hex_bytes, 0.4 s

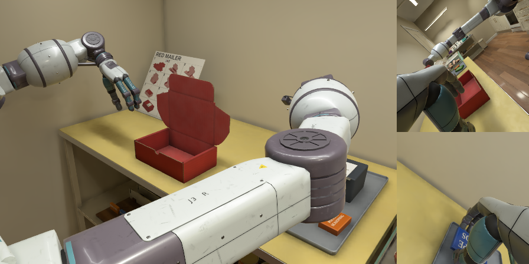R 399 469 933, 5 100 -4, 69 0 73, 49, tips 21 22 153, 30 91 154, 6 92 154. L -256 369 1095, 28 95 -9, -65 27 71, 77, tips 22 -9 153, 30 -106 155, 6 -107 154. Base. Camera 1377, 0 40 92, 100 0 0

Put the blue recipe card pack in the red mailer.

8028077D1800800800B568008008008008008008008008008008008008008008005A8800800800800800800800800800800800800
